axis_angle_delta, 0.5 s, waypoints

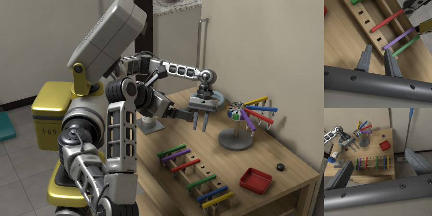R 319 -152 546, 58 60 -55, 70 -72 -5, 110. L 404 292 151, -11 -52 -85, -98 20 1, 27. Base. Camera 368 -1201 1236, -6 83 -55, 100 8 1

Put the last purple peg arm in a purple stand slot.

right position: 0.0 0.0 0.0
left position: -5.1 -3.0 -4.6; rotation: 0.00 -0.01 -1.00 35.3
base: 0.0 0.0 0.0
